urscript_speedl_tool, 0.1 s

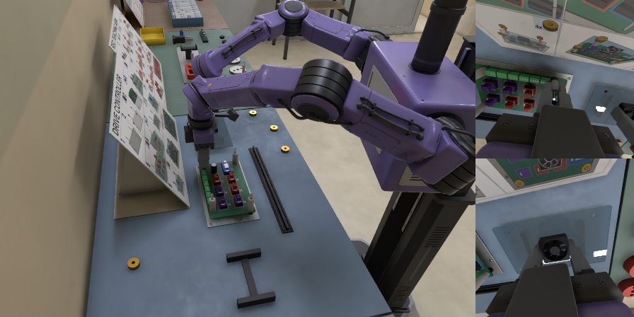R -77 659 960, 0 100 0, -22 0 98, 52. L -80 639 756, 0 100 0, -22 0 98, 15. Base. Camera 696, 2 64 77, 100 -3 0

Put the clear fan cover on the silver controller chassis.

speedl(in_tool([0.000, 0.000, 0.000, 0.00, 0.00, 0.00]), a=5) # right
rq_move(142) # right
speedl(in_tool([0.000, 0.000, 0.000, 0.00, 0.00, 0.00]), a=5) # left
rq_move(255) # left
set_base([0.000, 0.000, 0.00])
